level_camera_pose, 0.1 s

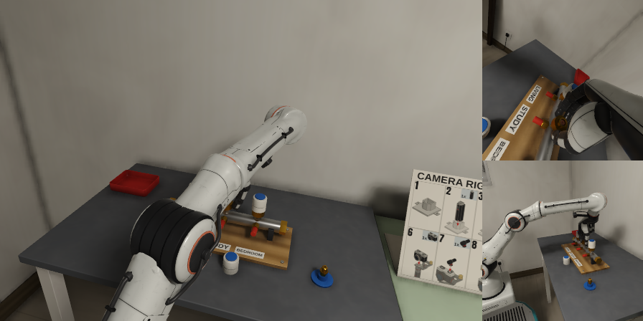R -3 495 731, 1 100 3, -95 0 33, 28, tips 21 42 177, 35 91 178, 9 91 178, -14 61 80, -31 59 72. Base. Camera 595, 3 44 90, 100 -8 0
R499624433501600503405500533028t500500500i500500500m500500500r500500500l500500500 B500500500

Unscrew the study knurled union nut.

R499624433501600501409501541030t500499500i500502500m500501500l501499501
